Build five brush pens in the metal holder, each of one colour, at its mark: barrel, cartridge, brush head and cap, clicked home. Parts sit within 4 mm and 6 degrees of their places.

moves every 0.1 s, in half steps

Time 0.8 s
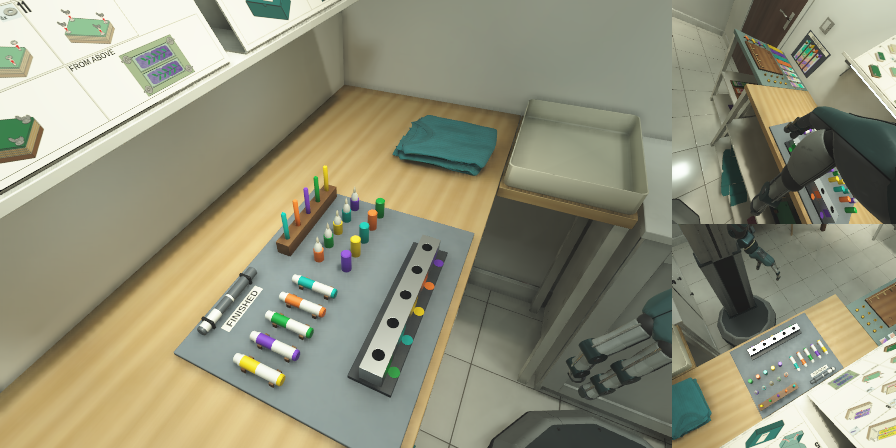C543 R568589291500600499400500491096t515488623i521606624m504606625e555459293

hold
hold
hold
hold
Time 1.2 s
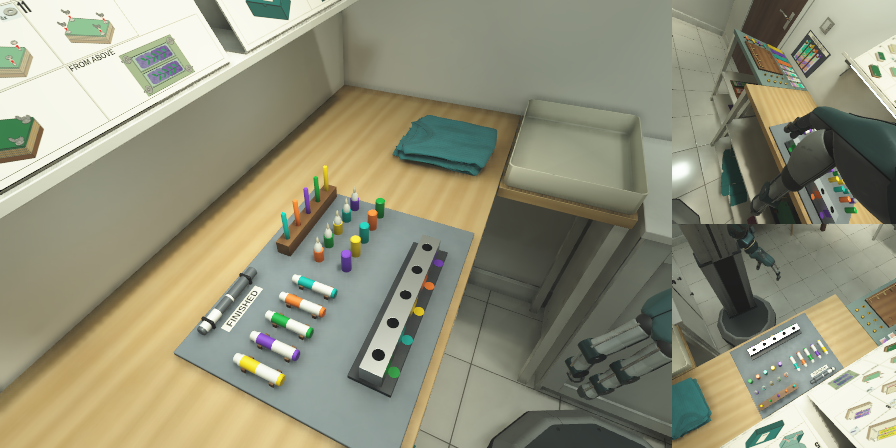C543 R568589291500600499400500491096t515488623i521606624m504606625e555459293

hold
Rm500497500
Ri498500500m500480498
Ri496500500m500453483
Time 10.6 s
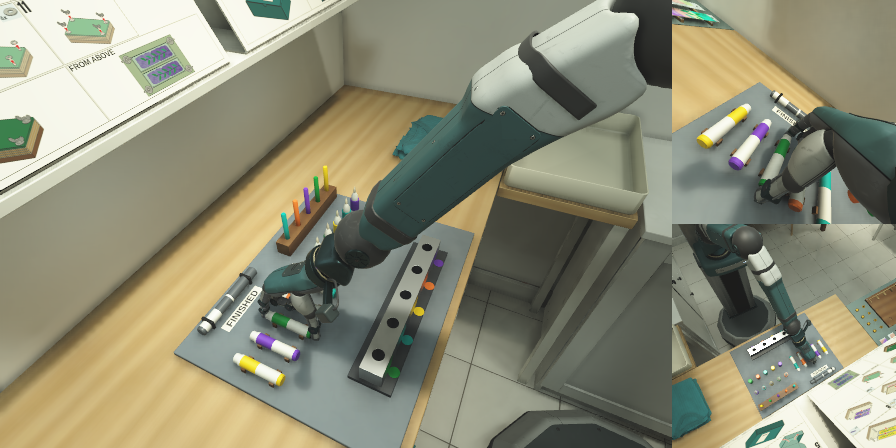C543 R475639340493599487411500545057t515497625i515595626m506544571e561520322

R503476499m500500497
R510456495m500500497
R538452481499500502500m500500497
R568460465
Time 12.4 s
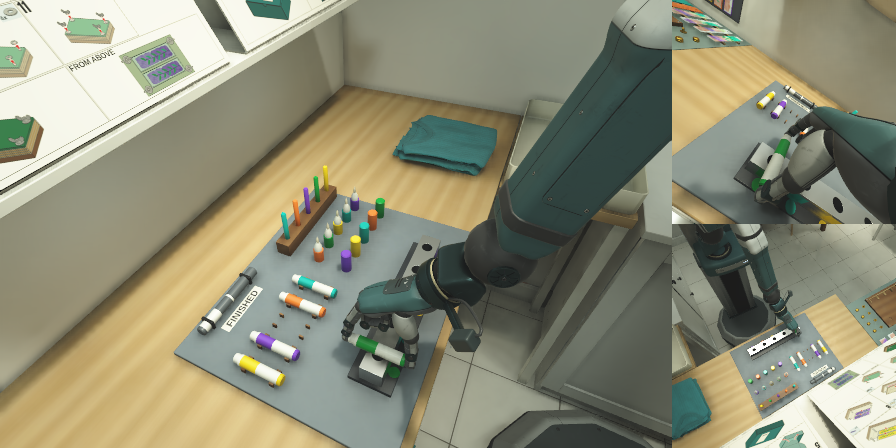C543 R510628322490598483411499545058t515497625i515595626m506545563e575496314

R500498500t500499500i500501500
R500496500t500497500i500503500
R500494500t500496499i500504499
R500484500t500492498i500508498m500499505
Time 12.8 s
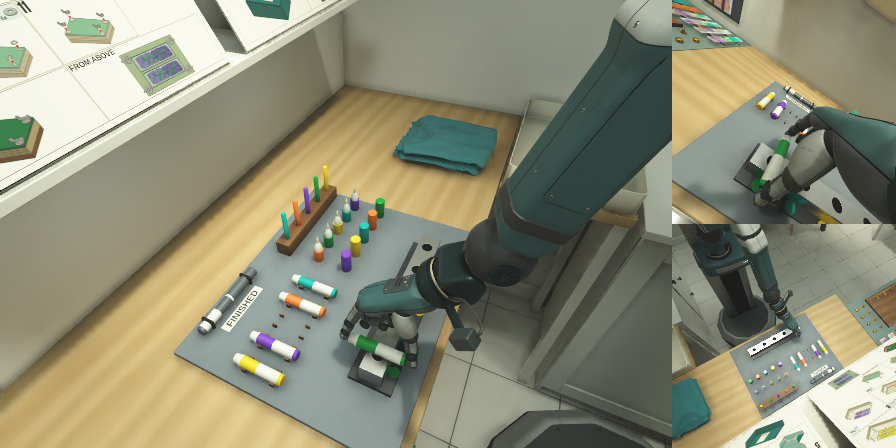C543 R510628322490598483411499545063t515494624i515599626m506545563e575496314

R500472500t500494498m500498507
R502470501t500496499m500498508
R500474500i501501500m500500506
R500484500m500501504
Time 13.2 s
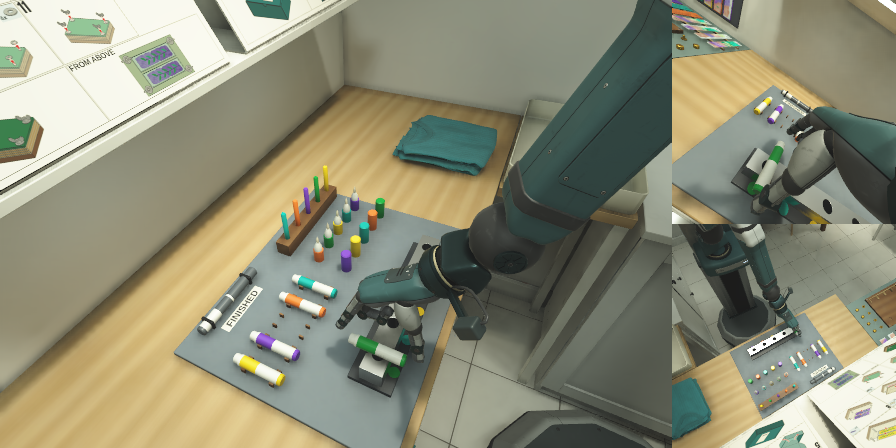C543 R510622322490598483411499545071t515488623i515606624m506543572e579492314

hold
hold
Rm500500501
Rt500511502i499495502
R498500503493508496500t500517502i499489502
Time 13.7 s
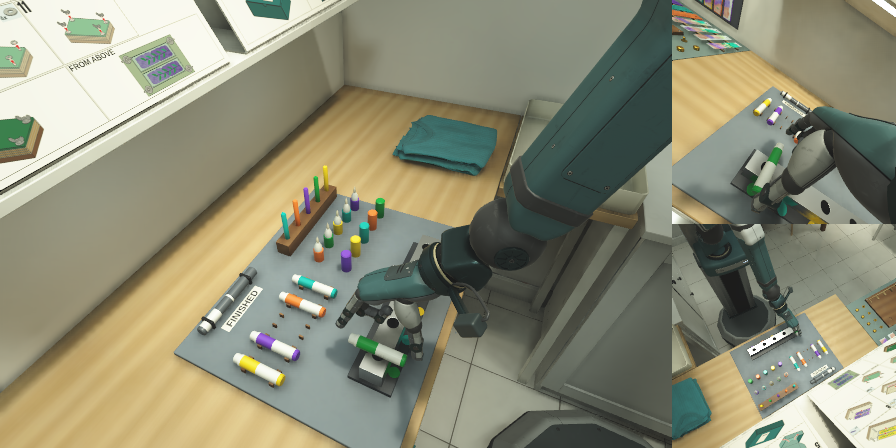C543 R510621322491598482411500545065t515493624i515603625m506544574e579491313

R496500507485518493500t500516501i500489501
R495500508477530488500t500511500i500488500
R496498510472536484500t500510500i500490500
R495498511472540484500t500514500i500488500
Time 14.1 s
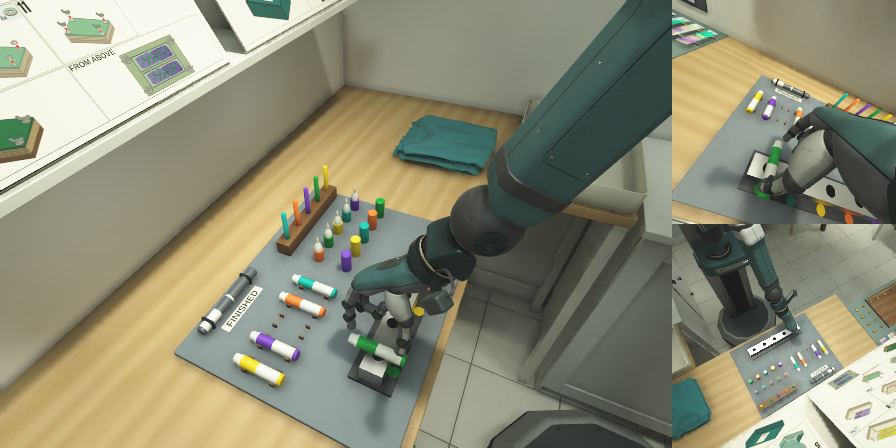C543 R509621323494594467424517563041t515509625i515587626m506544574e579491314

R495498511473542483500t500513500i500488500
R495500511475542484500t500510500i500489500
R495500511476542482500t500508500i500488500
R497502512479544482500t500501499i500496499
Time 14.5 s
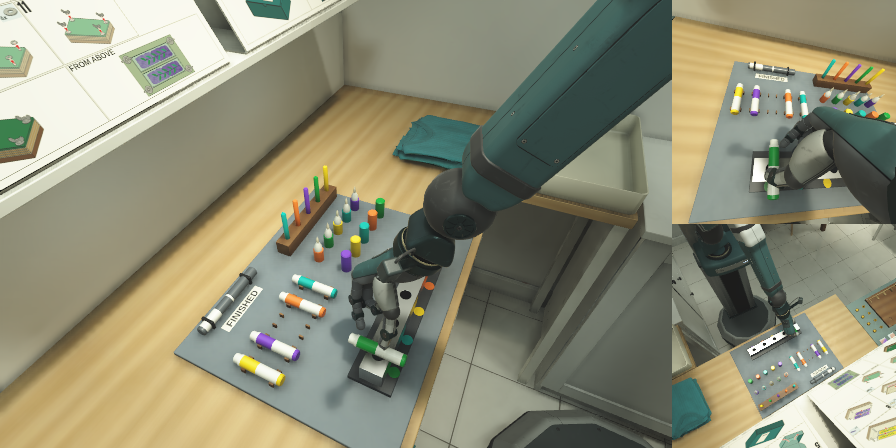C543 R508621324493588453450538578021t515522625i515573626m506543574e578492316

R498502511479544482500t500501500i500496500
R496504510481544481500t500502499i500496499
R496506510483546482500t501508499i501491499m500500498
R496506510484546480500t500501500i500499500m500501500
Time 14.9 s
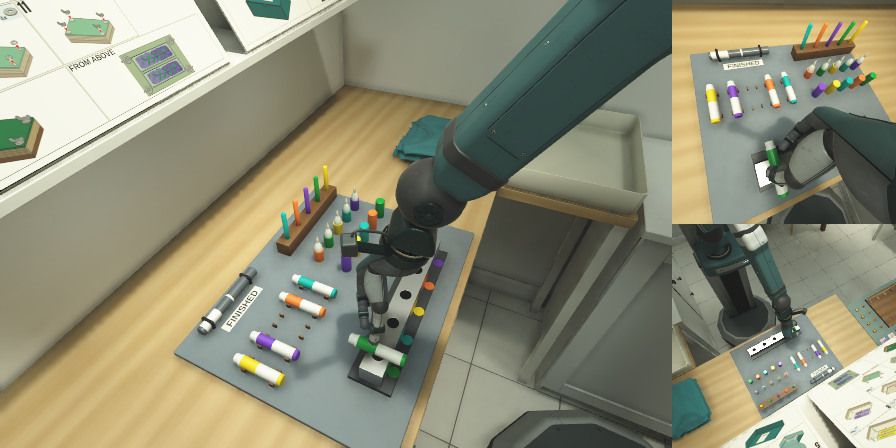C543 R507622326487582444484554583014t515526624i516567625m506543573e576495317

R497506508487546480500t500505499i500496499m500500499
R497508508488546478500t500498501i500503501m500500501
R496508507490546479500
R497508505491542480500i500502501m500500501
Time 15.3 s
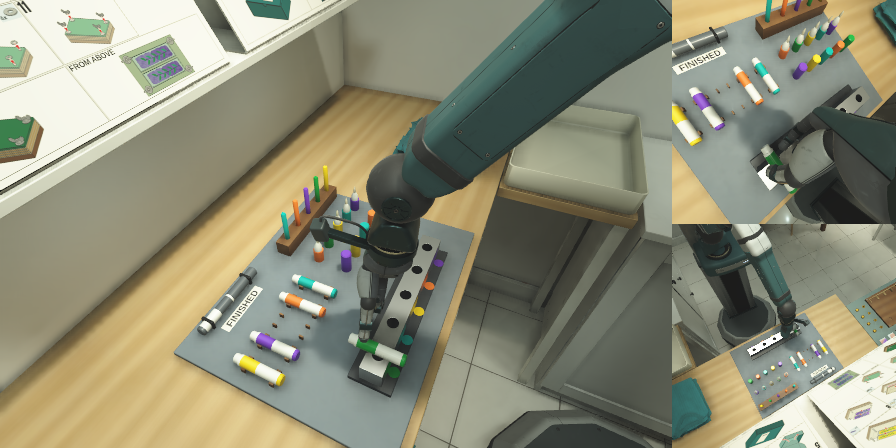C543 R506623327480580443520560577017t515525624i516570625m506543574e573499318

R497506505495536482500
R498506503497526486500
R499504502498516492500
R500502500499508494500
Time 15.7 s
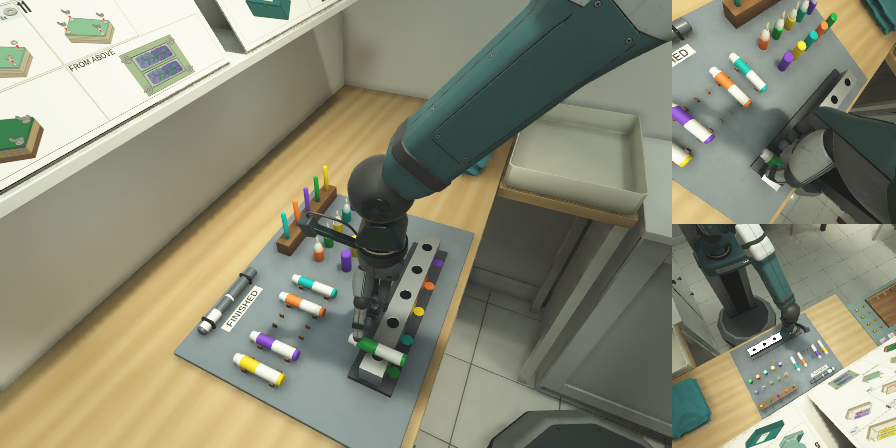C543 R505624328477580445538559571017t515524625i516570626m506544574e570502319

hold
R500500500500500500500
hold
R500500500
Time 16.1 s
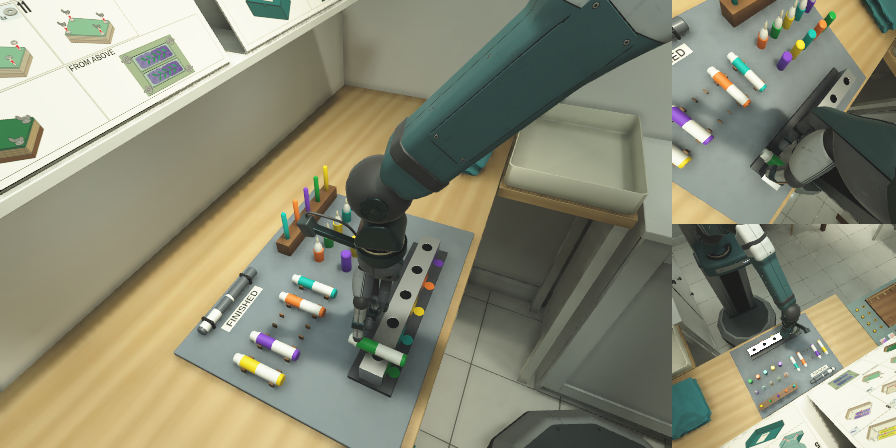C543 R505624328478580445539559571017t515524625i516570626m506544574e570503319

R498510496
R497520493
R496522491501498503500
R498516489
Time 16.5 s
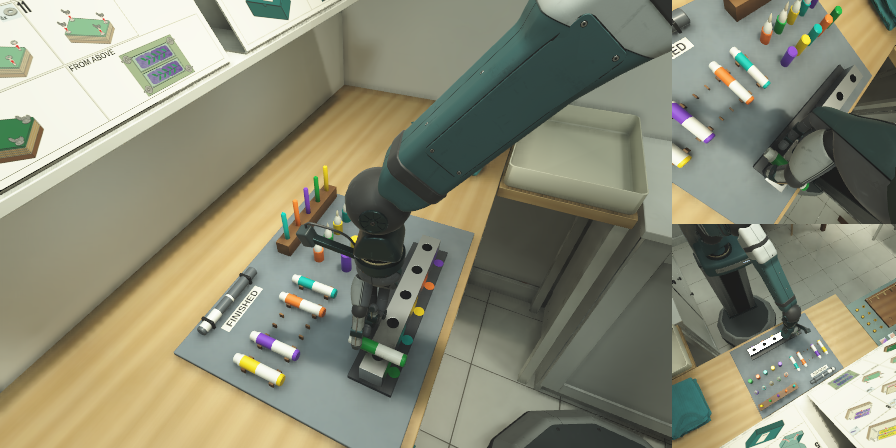C543 R505628326477580445537559571017t515524625i516570626m506544574e569504318

R498508492
hold
hold
hold
Rt500507500i500495500
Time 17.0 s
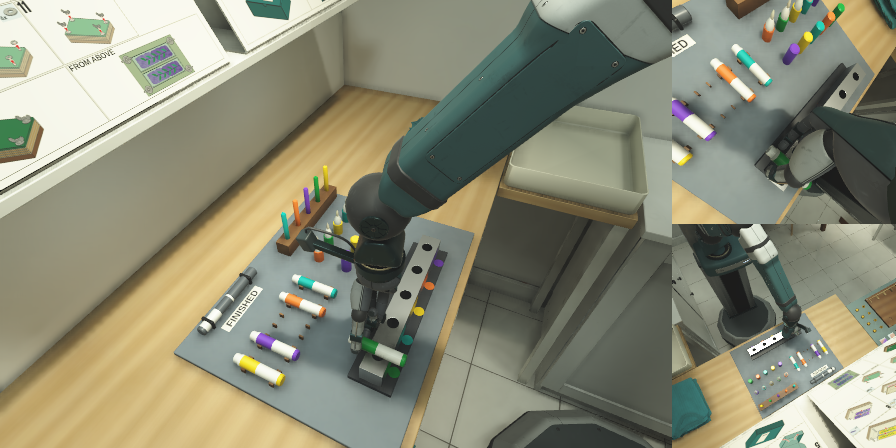C543 R505629326477580445537559571017t515524625i516570626m506544574e568505318

hold
Ri500495500
Rt500505500i500494500
Rt500505500i500495500
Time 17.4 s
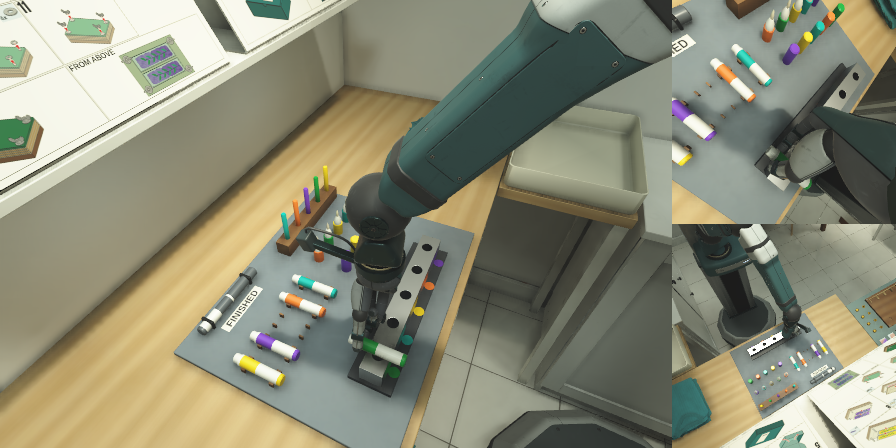C543 R505629326477580445537559571006t515532625i516563626m506544574e568505318

Rt500505500i500494500
Rt500503499i500496499
Rt500508497i501492497m500500498
Rt501513495i502487495m500500497
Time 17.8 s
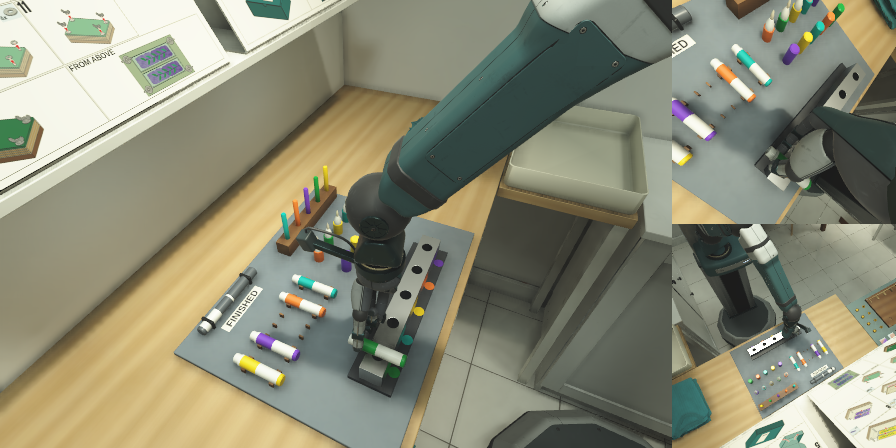C543 R505629326477580445537559571004t515533625i516561625m506544573e568505318

Rt501514495m500500497
R502490501501498503500t501514496i502487496m500500497
R504474500502496511500m500500497
R507464497507494526500m500500497
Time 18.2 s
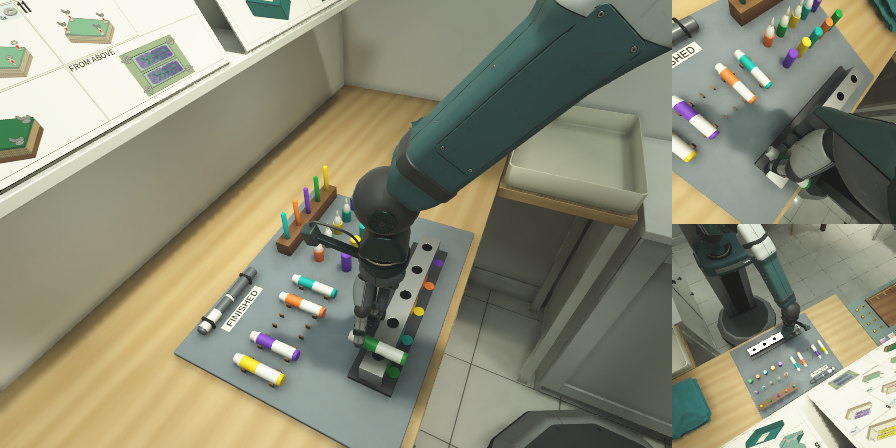C543 R505625326474580446532560573003t515534624i516561625m506544569e570502317

R512466493510492540500m500500497
R514468493514490549500
R516472494516490553500m500500497
R513474494516490553500
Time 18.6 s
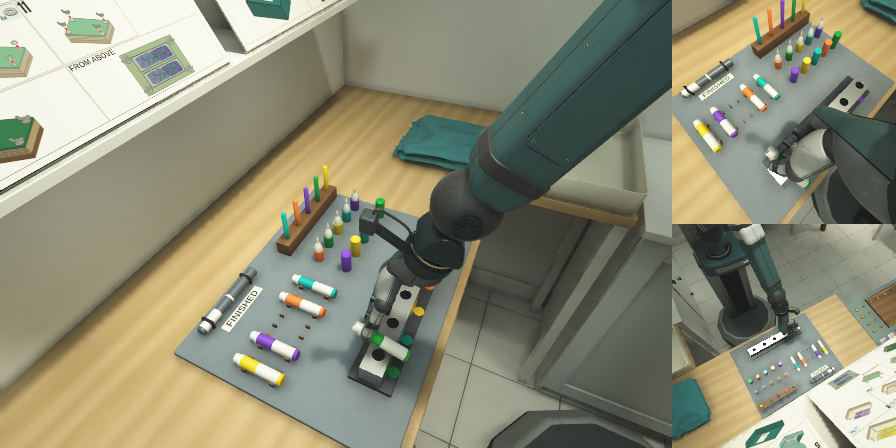C543 R507619324450571451505559580003t515534624i516561625m506544566e579492315

R513476494518492554500
R512478493518492554500m500500497
R512480493519492552500
R510484495520492553500
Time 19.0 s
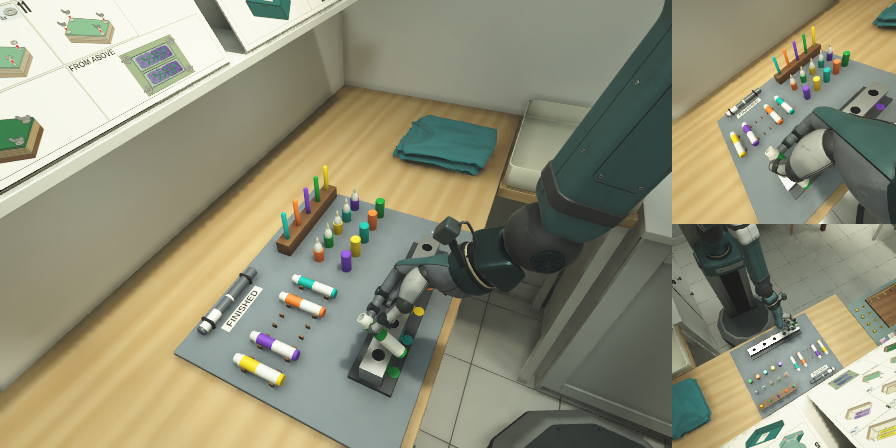C543 R509613323429554455480545587003t515534624i516561625m507544563e581490314

R510488495520492553500
R509492494520494553500
R510500492520494553500
R509506494522496552500
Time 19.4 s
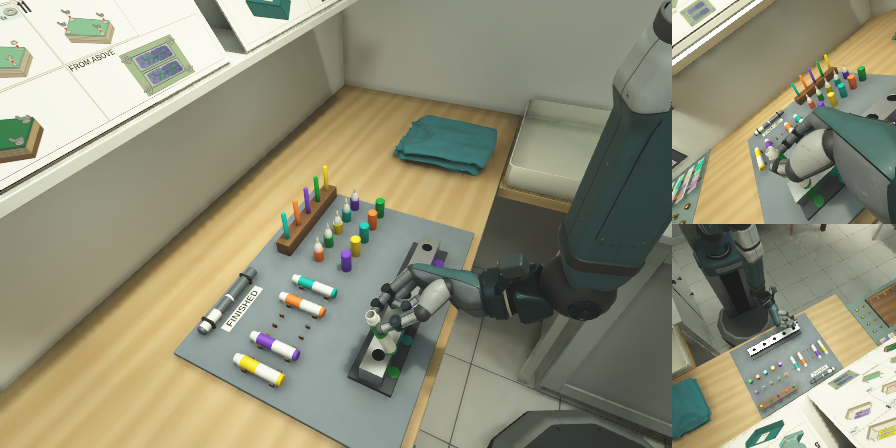C543 R511611322415532458463520591003t515534624i516561625m507544563e571501317

R506510494519496548500
R505510496515498540500
R505510496511498531500
R503506499507500519500
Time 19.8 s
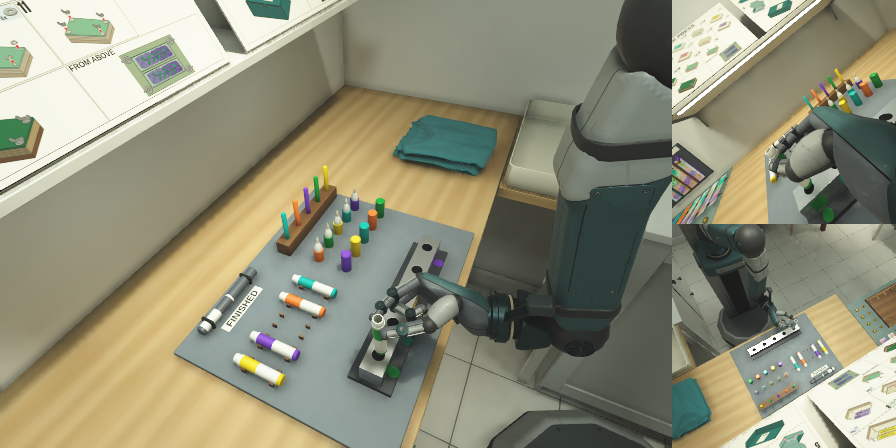C543 R512612321410514459459500591003t515534624i516561625m507544563e560519319

hold
hold
hold
R500506500494500506500
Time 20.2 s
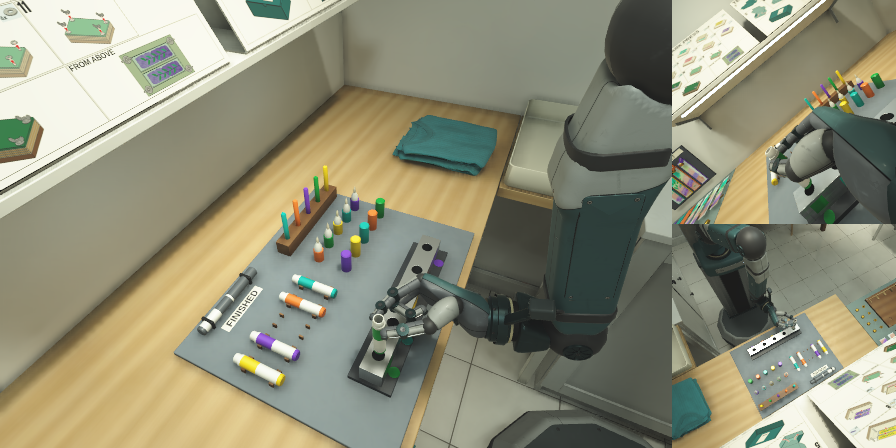C543 R512612321409512460459499591003t515534624i516561625m507544563e559522319

R502512501491500511500
R503514502492500509500
R503512502495500504500
R502512501
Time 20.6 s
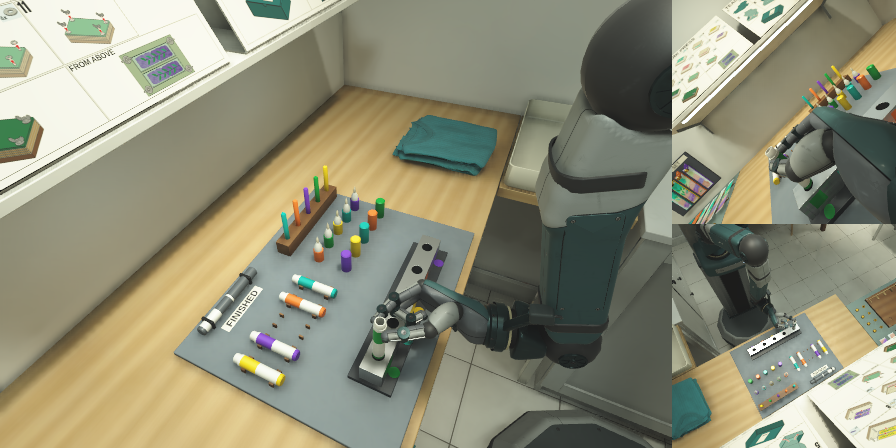C543 R512615322409505460460502591003t515534624i516561625m507544563e557527320

R502518501
R500524500500500500500
R500528500
R500530500
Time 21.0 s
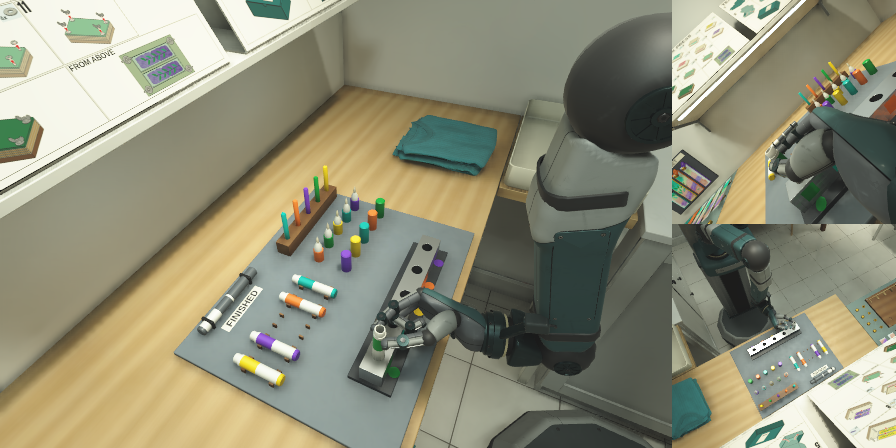C543 R512620322409505459460502591003t515534624i516561625m507544563e556532320

R500526500
R502514501
R502504501
hold
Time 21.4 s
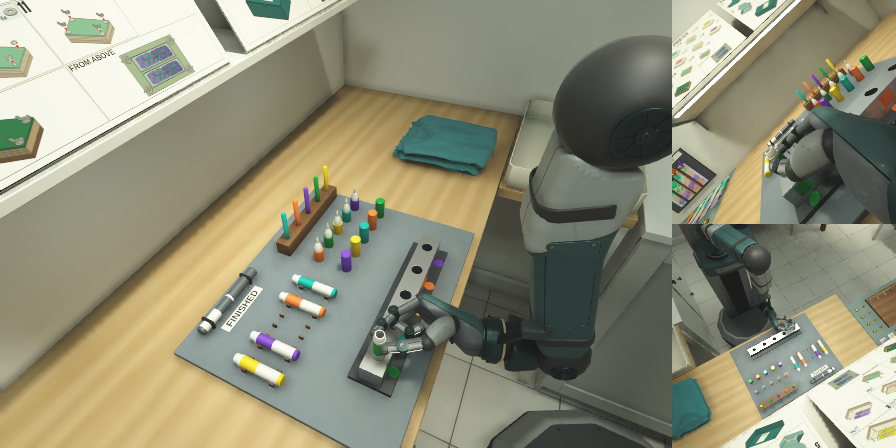C543 R512623322409505460460502591004t515534624i516561626m507544563e555536320

R500500500
Rt502510497i502490497m500501500
Rt501503499i501497499
R500498500t500499500i500501500m500499500
R500496500t499497500i499503500m500499500
R500492500t499495500i499505500
R500476500t500483499i500516499m500501504
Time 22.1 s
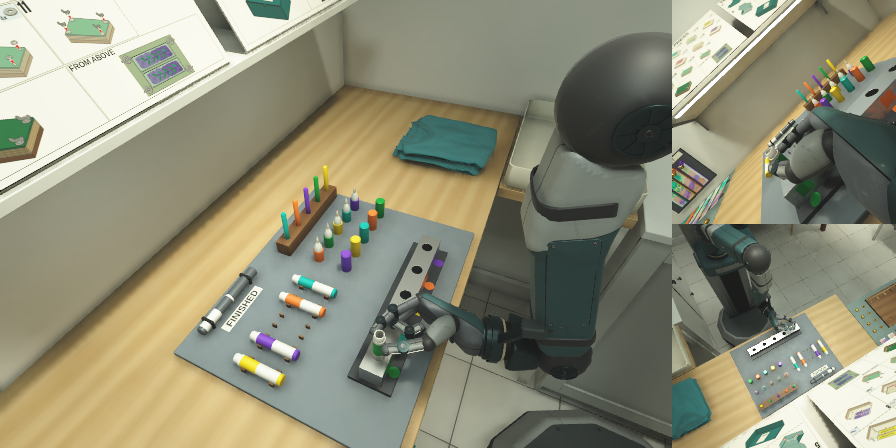C543 R512622322409505460460502591008t515531625i515564626m507544563e555535320

R499454502t500477500i500522500m500500504
R495430508507502493500t501482500i500517500m500499509
R488422516514502485500m500499507
R480450528525502476500t500497500m500500506
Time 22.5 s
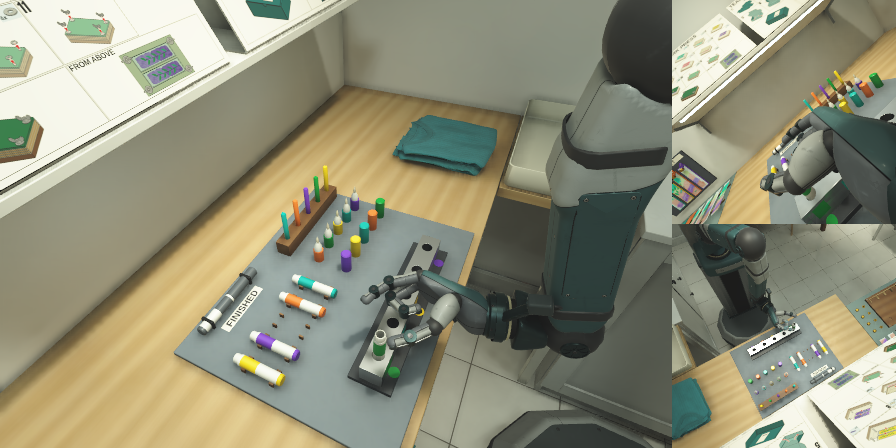C543 R511610323409512461460499592039t515510625i515584626m507543571e561519320

R473490535533502467500
R469514542537498460500
R468518543536496459500
R468518543536494459500
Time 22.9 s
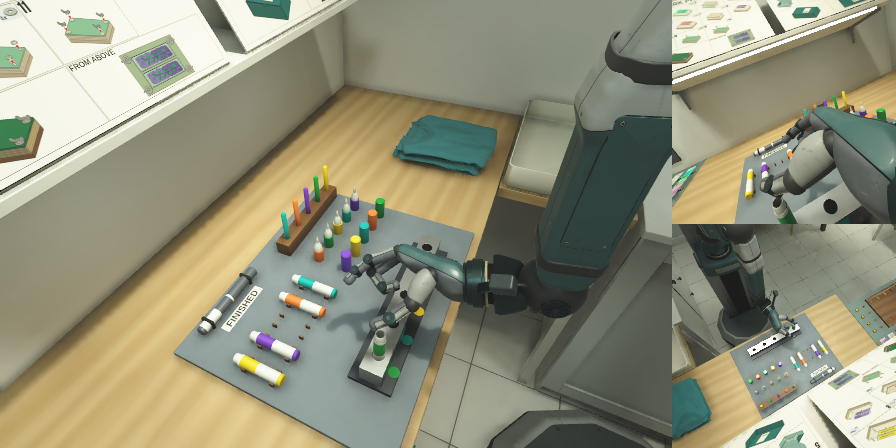C543 R505611332416544467458487590040t515509625i515585626m507544574e568507322

R468520543534490458500
R465520544533488459500
R465520544531486458500
R465520544530482457500
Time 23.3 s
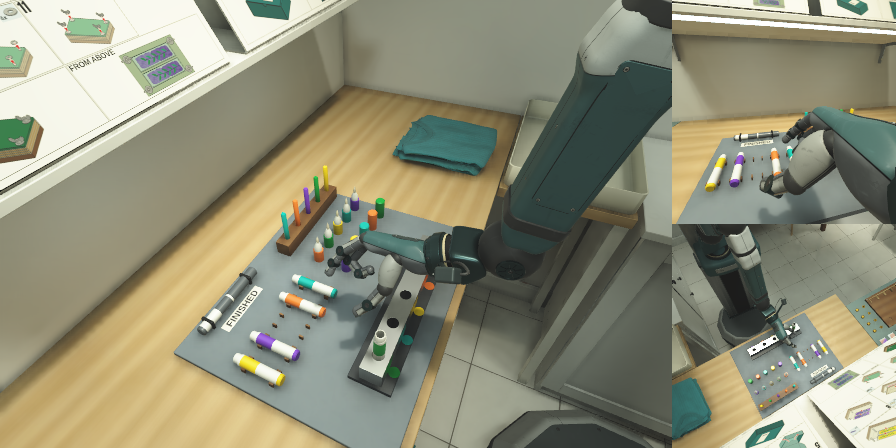C543 R498617341436573475445480581040t515509625i515585626m507544574e572502324

R465520544530480457500
R465522547529478459500
R465524547526476460500
R465524544523474460500
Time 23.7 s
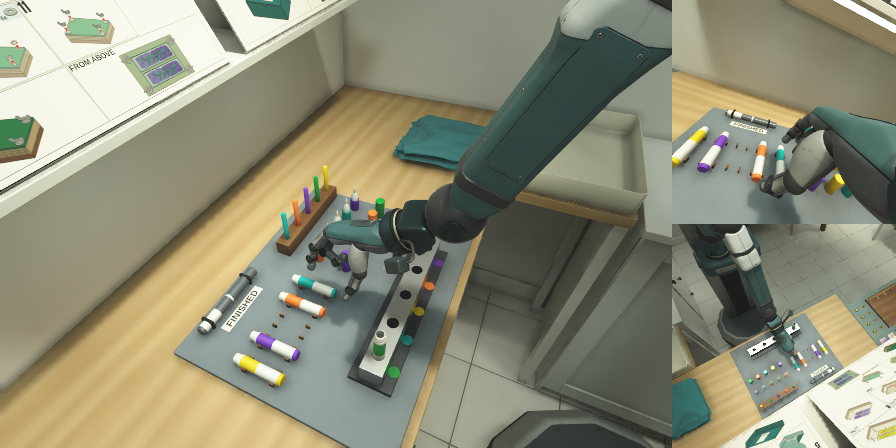C543 R491622350465592484428484567040t515509625i515585626m507544574e573503326

R466522542520472461500
R469522537517472466500
R475518532513476473500
R483512523510482480500
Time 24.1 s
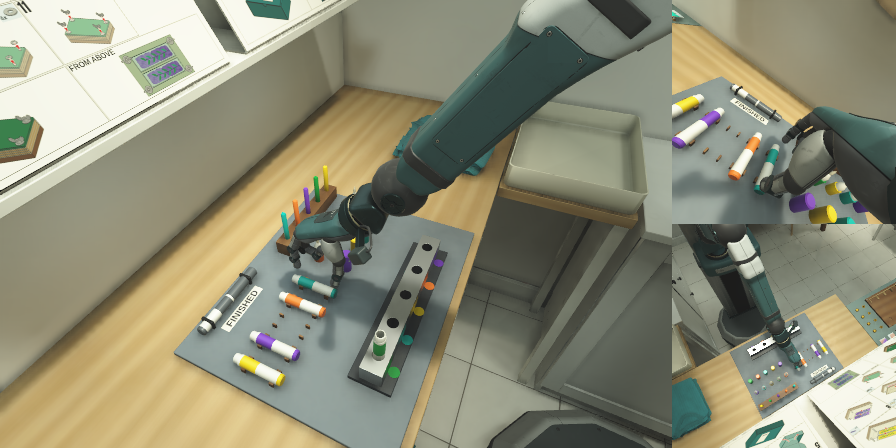C543 R486627358491599493414496550040t515509625i515585626m507544574e569509329

R490508515506488487500
R495504508
hold
hold
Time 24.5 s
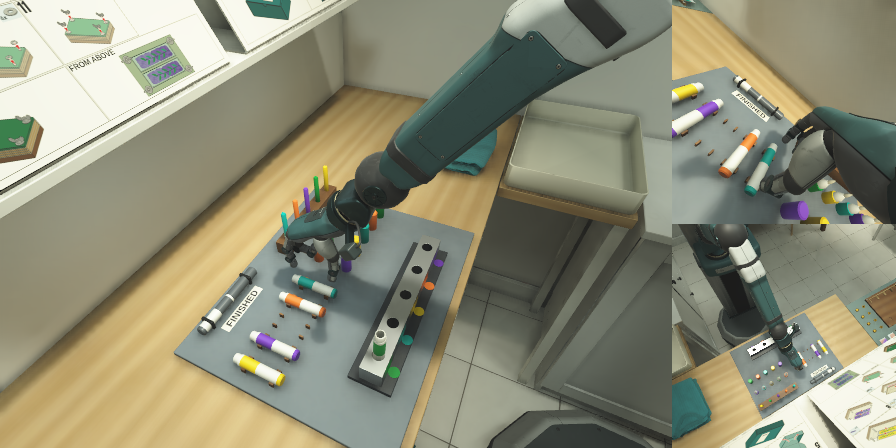C543 R484628360498600495411500546040t515509625i515585626m507544574e568511330

hold
R500510500t500488500i500512500
R500522500t500479499i500519499
R498532499i500518498
R498536499
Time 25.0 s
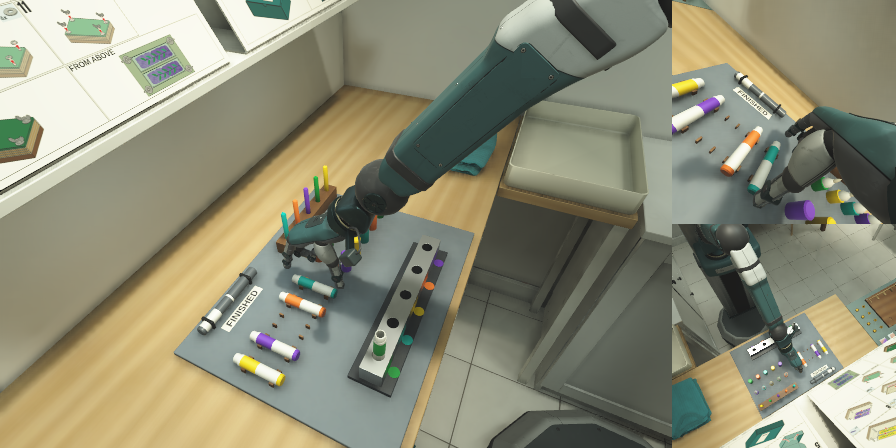C543 R484632360498600495411500546067t515491624i515603625m507544574e567514330

R500536500
R502532501
R500518500
R500508500
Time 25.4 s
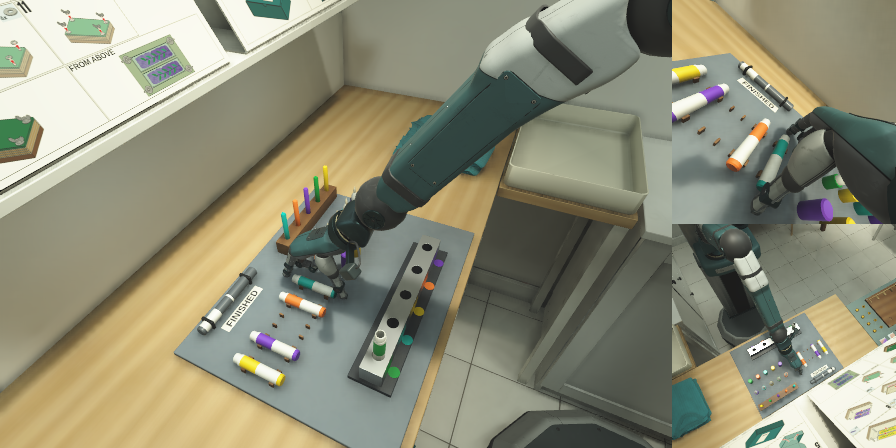C543 R484639360498600495411500546071t515488623i515605624m507544574e565518331

hold
hold
Rt500509501i500495501
hold
Rt500508501i500495501
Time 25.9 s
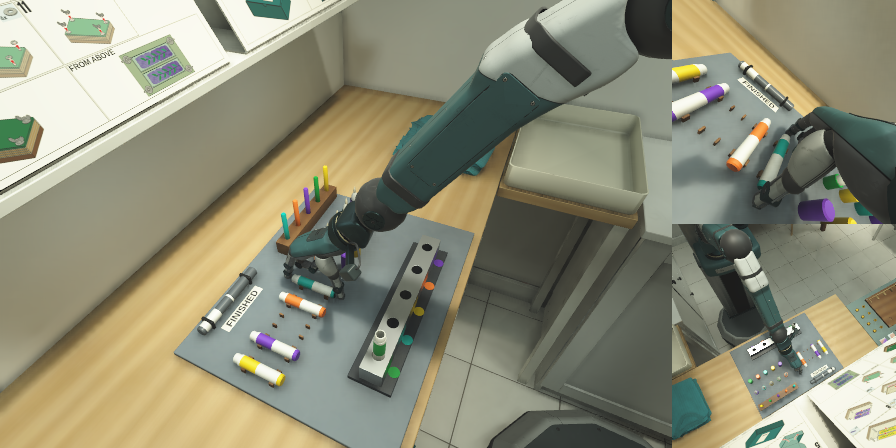C543 R484639360497600495411500546062t515495624i515601625m507544574e565518331

Rt500506500i500493500
Rt500505500
Rt500502501i500497501
Rt500508501i500494502m500500499
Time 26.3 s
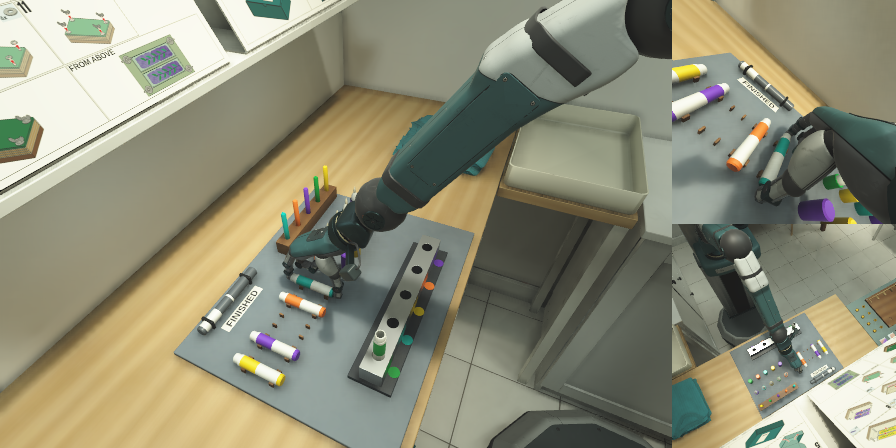C543 R484639360497600495411500546058t515498624i515597625m507544574e565518331

Rt500513502i500488503m500500497
R501496498t501515501i501486502
R504476498m500500497
R510454492m500500497
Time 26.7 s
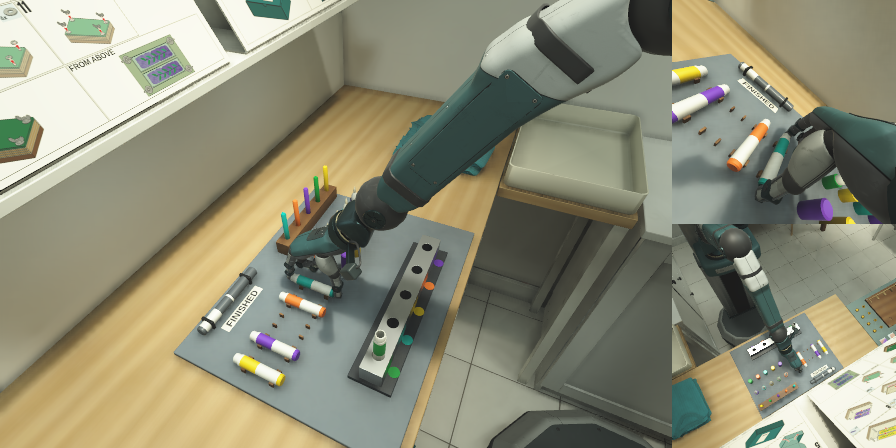C543 R484637360497600495411500546056t515498625i515596626m507544571e565517331

R536452473499500502500t500514501m500500497
R561460453m500500497
R578470441496500502500
R580476437m500500497
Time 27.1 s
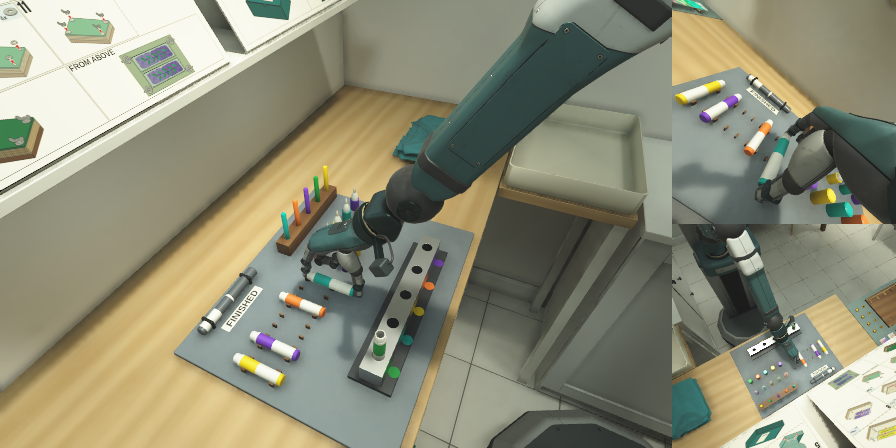C543 R495628352496600494411499546056t515499625i516596626m507544567e572504327

R583480437496500502500
R581482436496500502500t501514501m500500497
R572490444494500501500
R555502455
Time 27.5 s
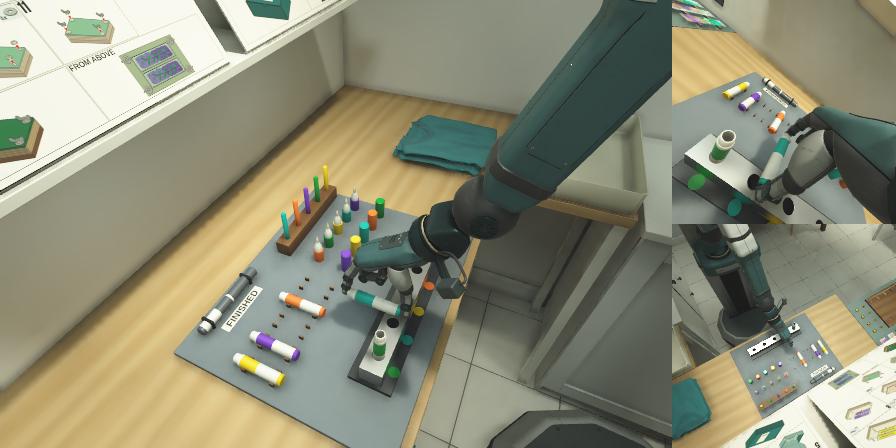C543 R512624339493599491411498546056t515499625i516596626m507544564e579494321

R532518473m500501499
R512526489
R502520497
hold
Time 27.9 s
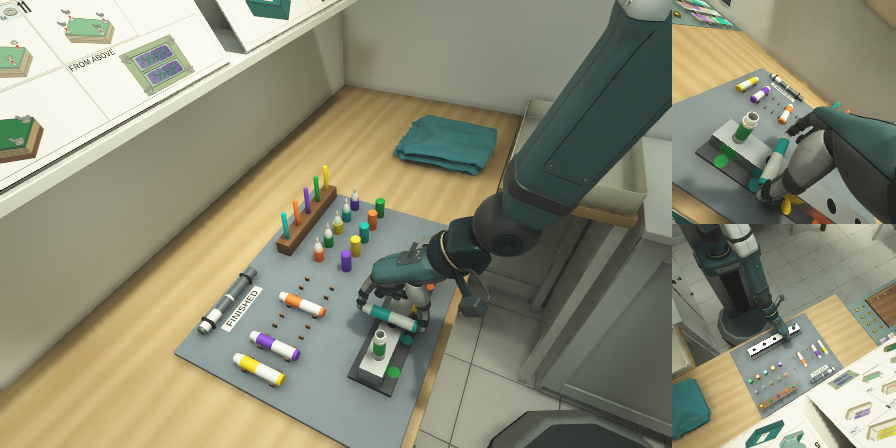C543 R516628335494599490411499545057t515498625i516596626m507545563e578495321

R500500500500500500500
hold
Rt501511501i500491501
R500498500t500504501i500497501
Rt500499500i500501500
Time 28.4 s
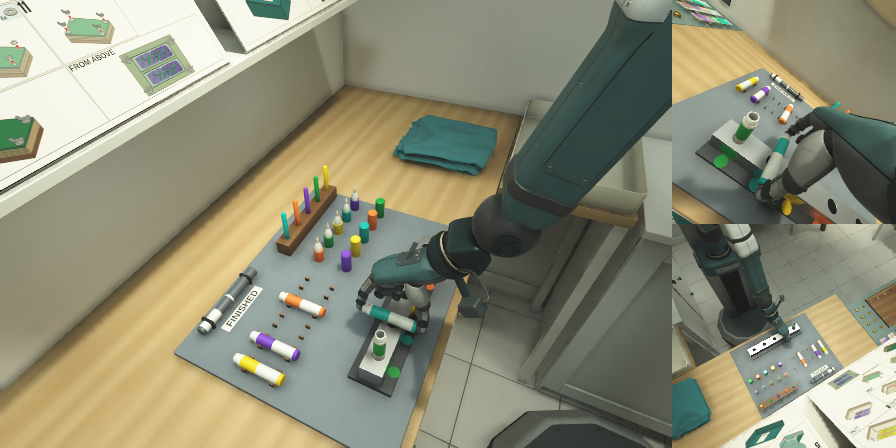C543 R516628335494599490411499545058t515498625i515598626m507545563e578495321

R500496500t500497500i500503500
R500494500t500495500i500504500
R500484500t500490498i500507498m500499505
R500472500t500493498m500498507
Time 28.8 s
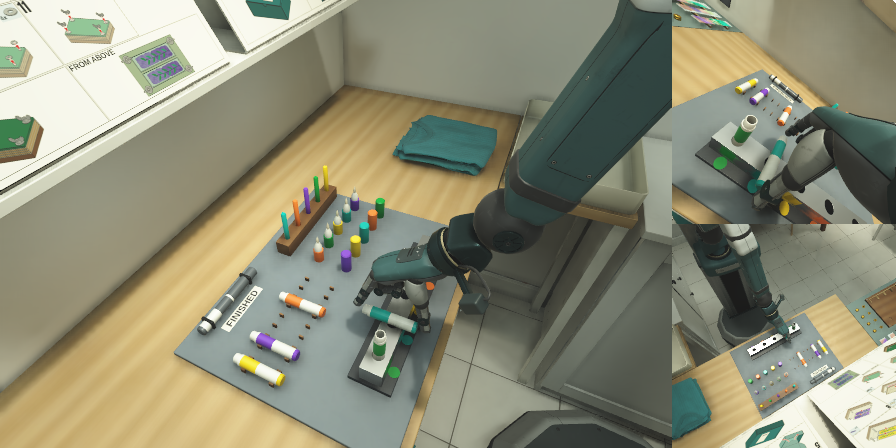C543 R516626335494599490411499545068t515490624i515602625m507544565e579494320

R500470500t500496499i500504499m500498507
R500474500m500500506
R500484500m500501504
Rm500501503
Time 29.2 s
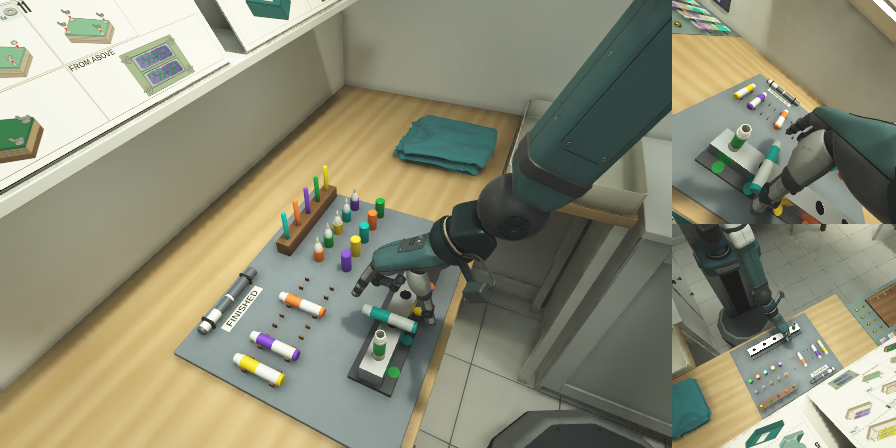C543 R516621335494599490411499545072t515488623i515606624m507543573e582490319

hold
hold
R498500503492510497500t500511502i500483502
R497500508484520495500
R496500510478530490500t500513501i500486501
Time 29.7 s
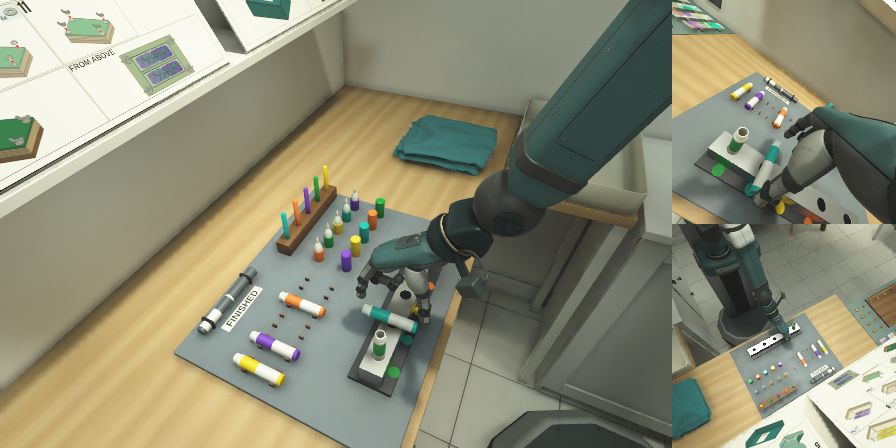C543 R516621336495599485414503551057t515496625i515592626m507544574e582490320

R496500510471538489500t500510500i500490500
R495498511470542488500t500509500i500490500
R495498511473542487500t500510500i500490500
R495500511474542486500t500510500i500489500
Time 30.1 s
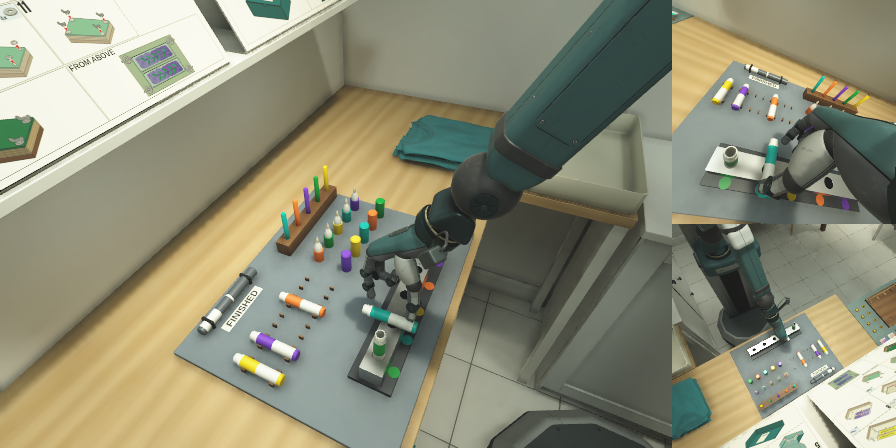C543 R515621337496594466433523571039t515507625i515580626m507544574e582491321

R497500512475544484500t500509500i500489500
R497502512476544485500t500508499i500494499
R498504511478544486500t500509499i500496499
R496504510479546484500t500499500i500497500
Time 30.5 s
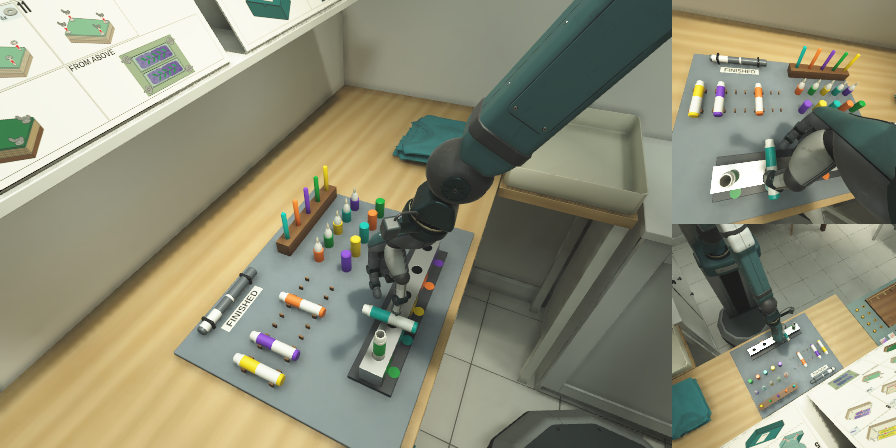C543 R514621339493587452462542582024t515518624i516570625m507544574e581493323

R496504510480546483500t500501499i500493499m500500499
R496506510483546482500t500504500i499500500m500500501
R496508510485546483500t500505500
R497508508486546481500t500504501i500503501
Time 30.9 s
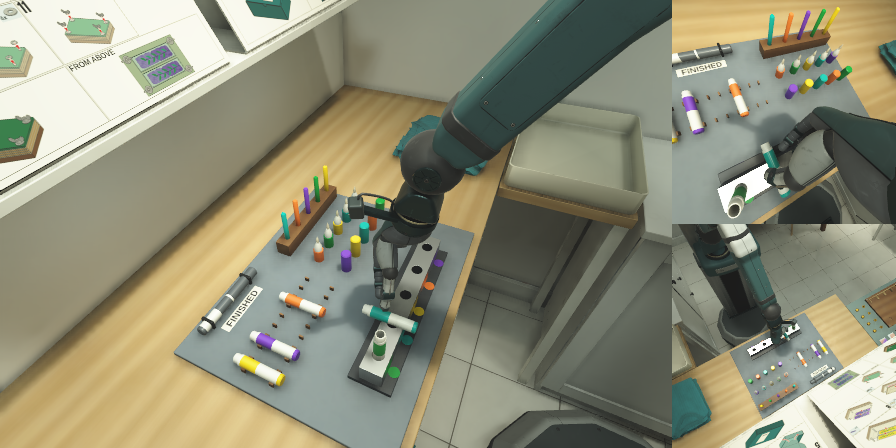C543 R513622340485582444497556583019t515522624i515568625m507543574e578496324

R497508508487546480500t500502500i501497500m499500500
R497508508490542482500t500507498i501492498m500500497
R498508506492538483500t500501500i500501500m499500500
R498506503494528487500m500500501
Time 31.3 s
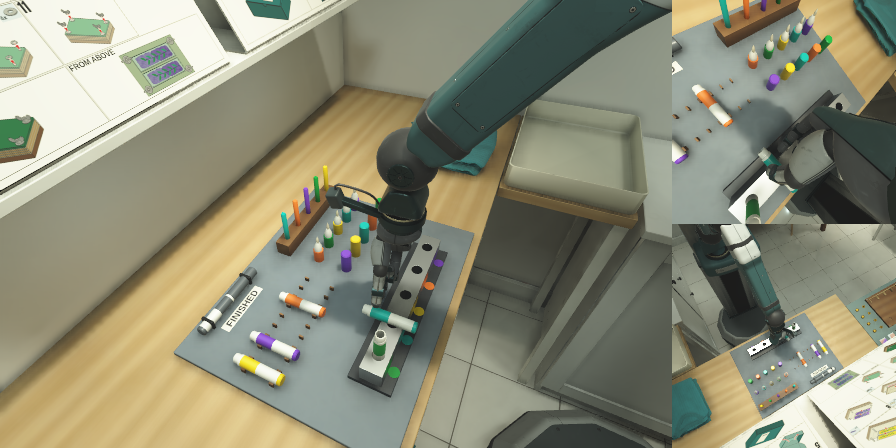C543 R512624341479580444530560574012t516526623i516564624m506543573e575500326

R499504502498518492500
hold
R500500500500502500500
R500500500500500500500
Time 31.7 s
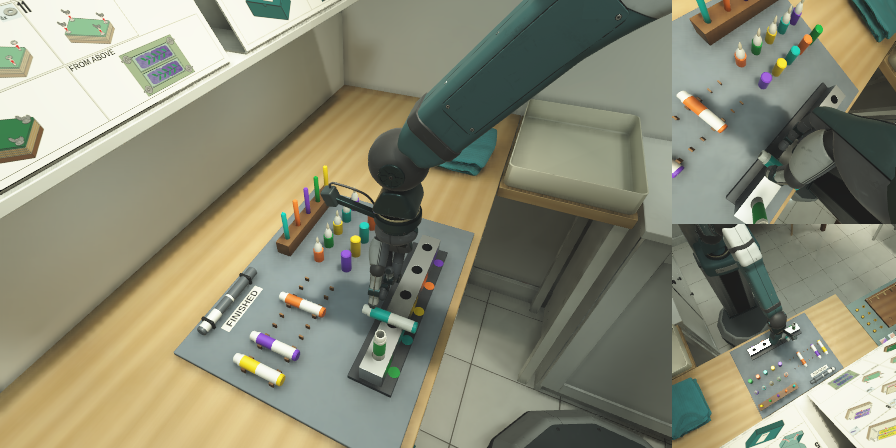C543 R512624342477580445538560571017t515524625i516569625m506543575e574501326

hold
R498500499
R494508494500498500500
R491518487500496500500
R493522486
